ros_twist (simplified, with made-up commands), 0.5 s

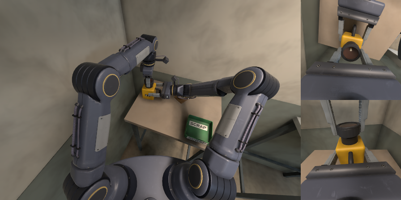R 546 -31 886, 28 94 -21, 96 -29 0, 78. L 552 -12 951, 0 0 -100, -99 17 0, 57. Base. Camera 49 -4 1408, 62 -2 -79, -3 -100 0

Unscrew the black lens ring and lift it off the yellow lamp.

right_twist: {linear: {x: 0.000, y: 0.000, z: 0.000}, angular: {x: 0.00, y: 0.00, z: 0.00}}
right_gripper: {position: 0.066}
left_twist: {linear: {x: 0.000, y: 0.000, z: 0.001}, angular: {x: 0.00, y: 0.00, z: 0.81}}
left_gripper: {position: 0.072}
cmd_vel: {linear: {x: 0.000, y: 0.000}, angular: {z: 0.000}}
